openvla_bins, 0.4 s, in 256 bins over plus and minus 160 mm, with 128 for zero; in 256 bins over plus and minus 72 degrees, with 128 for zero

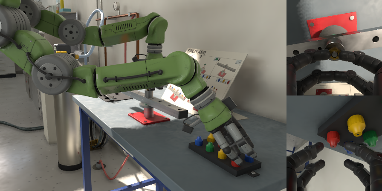R 245 137 615, 61 79 1, 28 -22 94, 35, tips 18 -25 146, 18 25 146, -18 26 147, -18 -26 147. L 41 -20 1007, -1 97 23, -32 -23 92, 11, tips 18 14 130, 18 -13 130, -18 -6 126, -18 6 126. Base. Camera 328, 1 -97 -23

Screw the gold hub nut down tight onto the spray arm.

128 128 128 128 128 128 70 128 128 128 128 128 128 128 128 128 128 128 128 126 131 116 127 217 149 0 128 135 132 128 119 134 128 119 133 128 137 133 128 128 128
